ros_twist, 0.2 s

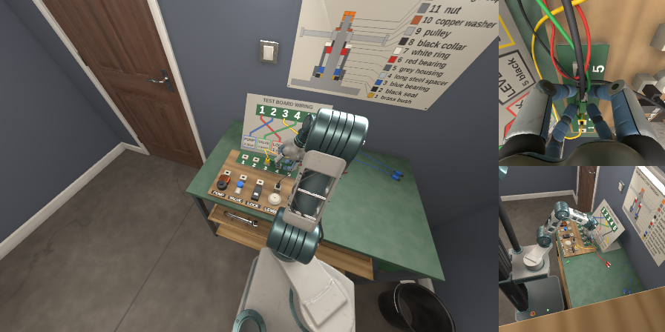R 549 205 74, 1 30 -95, -70 68 21, 33, tips 0 -26 158, 25 0 157, 0 25 157, -25 0 157. Base. Head 20 52. Camera 11 188 706, 58 21 -79, 33 -94 0

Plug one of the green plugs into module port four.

twist: {linear: {x: 0.002, y: 0.029, z: 0.037}, angular: {x: -0.46, y: 0.04, z: 0.03}}
gripper: {position: 0.035}
thumb: {thumb_x: 0.000, thumb_y: 0.022, thumb_z: -0.005}
index: {index_x: -0.016, index_y: 0.000, index_z: 0.002}
middle: {middle_x: 0.000, middle_y: -0.010, middle_z: -0.005}
ring: {ring_x: 0.003, ring_y: 0.000, ring_z: -0.005}
cmd_vel: {linear: {x: 0.000, y: 0.000}, angular: {z: 0.00}}
head: {pan: 0.00, tilt: 0.00}
